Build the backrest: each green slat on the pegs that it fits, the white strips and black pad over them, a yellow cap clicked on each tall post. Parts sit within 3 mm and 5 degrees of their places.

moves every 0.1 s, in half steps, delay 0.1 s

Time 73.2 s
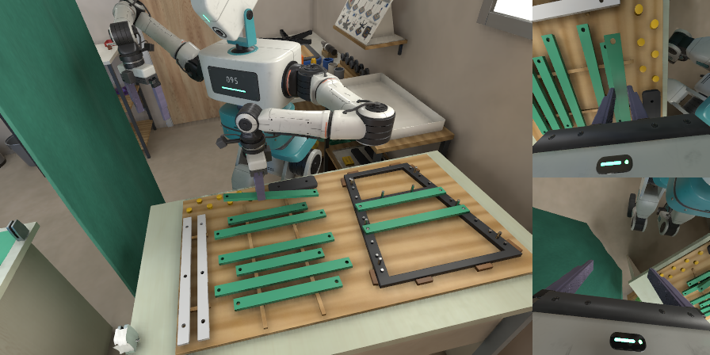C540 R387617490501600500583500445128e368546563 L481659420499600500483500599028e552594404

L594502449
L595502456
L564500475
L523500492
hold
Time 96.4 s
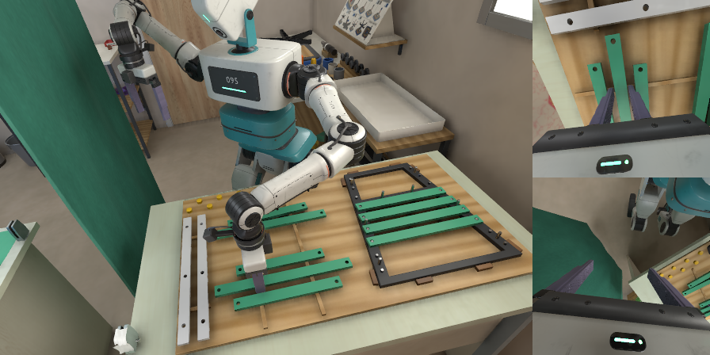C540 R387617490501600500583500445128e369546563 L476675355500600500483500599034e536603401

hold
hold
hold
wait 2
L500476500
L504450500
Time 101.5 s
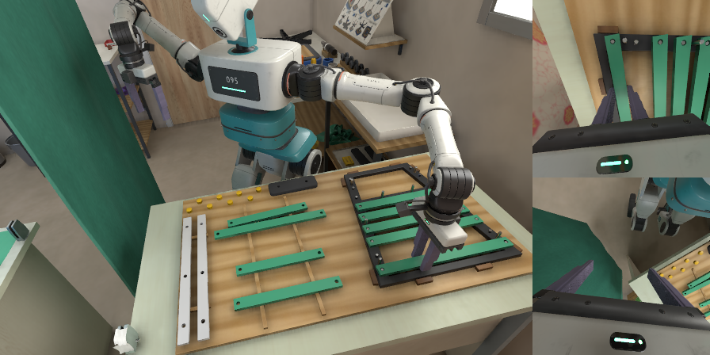C540 R387617490501600500583500445128e369546563 L581674363500600500483500599037e592596436

L500488500
L500464500
L489440496
L467428493
L438440489
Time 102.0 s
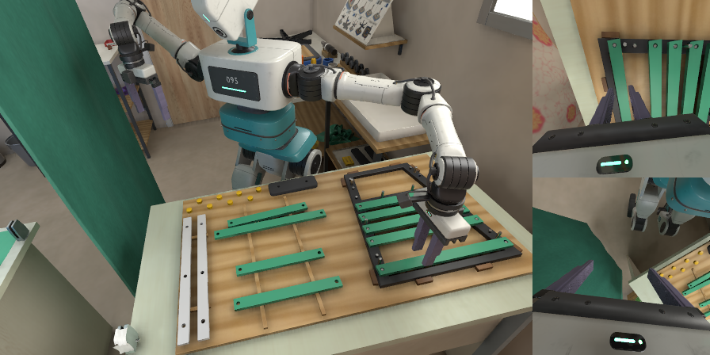C540 R387617490501600500583500445128e369546563 L579664362500600500483500599034e592595437

L411472483
L394494481
L391502482
Re501500498 L392500480e458498452
L392500480
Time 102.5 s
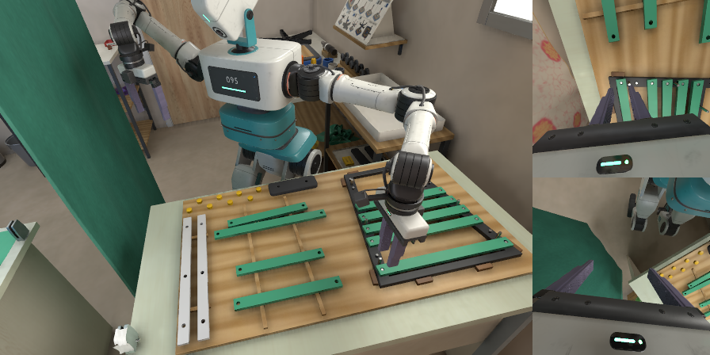C540 R387617490501600500583500445128e369546563 L553659357500600500483500599034e585597427

L392498480
L391502482
L392500480
L392502480
L392502480
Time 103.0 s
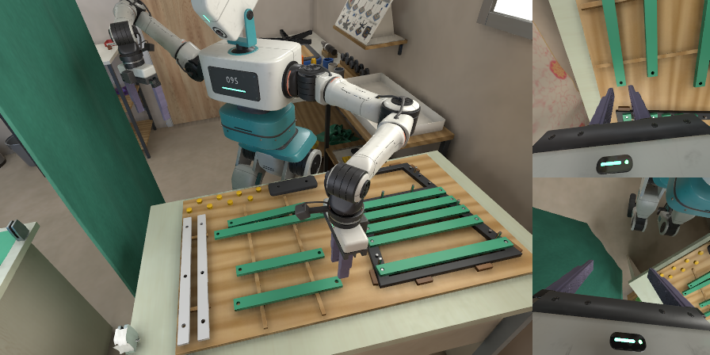C540 R387617490501600500583500445128e369546563 L523659352500600500483500599034e570596413

L392500480
L394500481
L396500482
L413508484
L440520488
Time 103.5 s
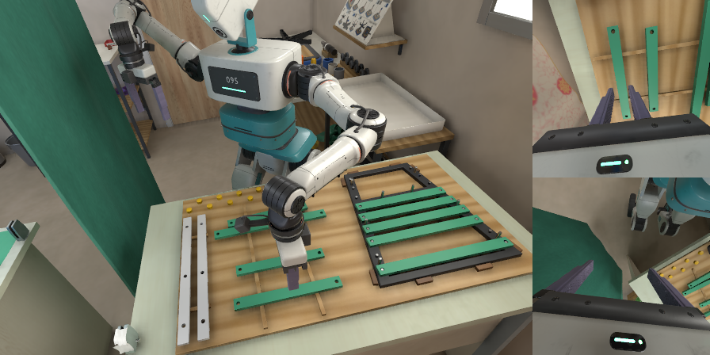C540 R387617490501600500583500445128e369546563 L494659347500600500483500599034e547596403

L469530494
L488534498
L496528498
hold
hold
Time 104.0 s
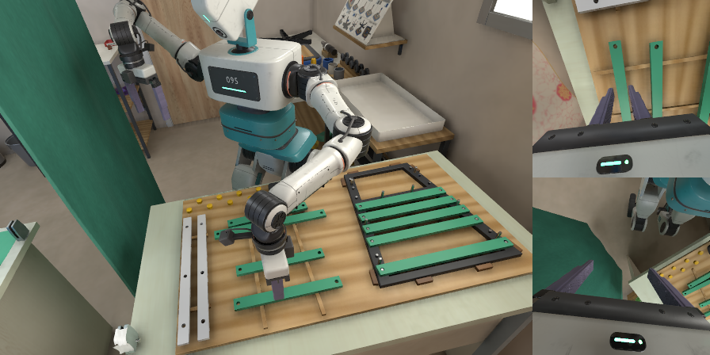C540 R387617490501600500583500445128e369546563 L488666345500600500483500599034e539599401

hold
L500514500
L499526502
L499532502
L500528500
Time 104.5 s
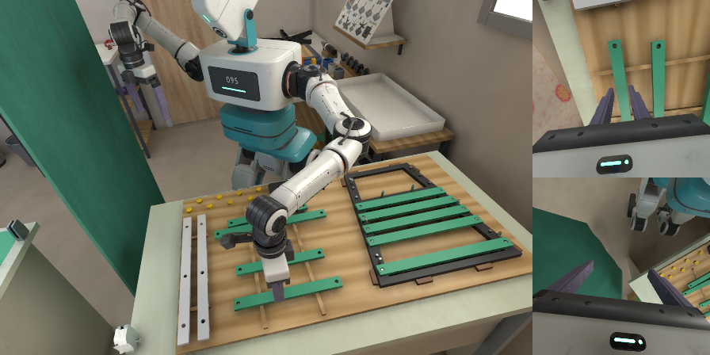C540 R387617490501600500583500445128e369546563 L488670346500600500483500599034e539600401

L500524500
L500520500
L500512500
hold
hold
